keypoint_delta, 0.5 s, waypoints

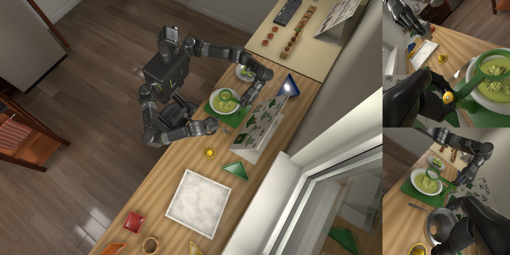R 10 1126 481, 0 100 0, 71 0 70, 85, tips 15 -4 125, 23 96 126, 6 97 126, -10 43 56, -22 42 51. L 244 1205 681, 1 100 0, 71 0 70, 18, tips 19 -30 124, 25 -64 126, 6 -63 125, -10 -43 56, -22 -42 51. Base. Camera 1387, -7 92 40, 100 8 0

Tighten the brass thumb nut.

R499499500512501511490500490t500519502i498489502m500492500r500499500l500500500 L499499499492500485507500517t495473488i497515495m500512495r500500500l500500500 B500500500
